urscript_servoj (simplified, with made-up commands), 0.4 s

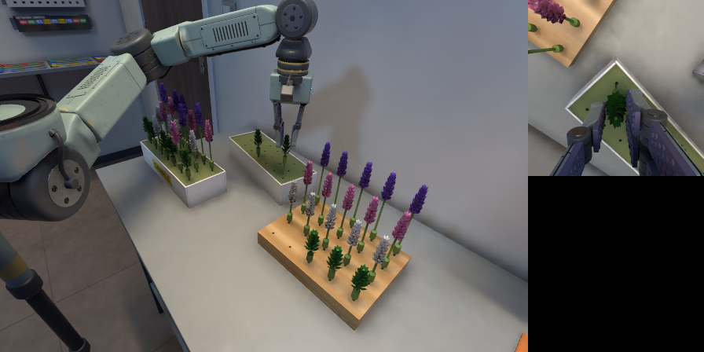R joints -49 105 73 102 71 103 82, 694 -32 182, 0 0 -100, -65 76 1, 20. Torso joints 613. Base. Camera 297 -447 461, 51 64 -56, 79 -61 2
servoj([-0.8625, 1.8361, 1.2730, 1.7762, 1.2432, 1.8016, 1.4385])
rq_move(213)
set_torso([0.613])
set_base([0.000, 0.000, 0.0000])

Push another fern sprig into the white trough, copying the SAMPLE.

servoj([-0.8839, 1.8642, 1.3317, 1.8024, 1.2270, 1.7308, 1.4492])
rq_move(222)
set_torso([0.614])
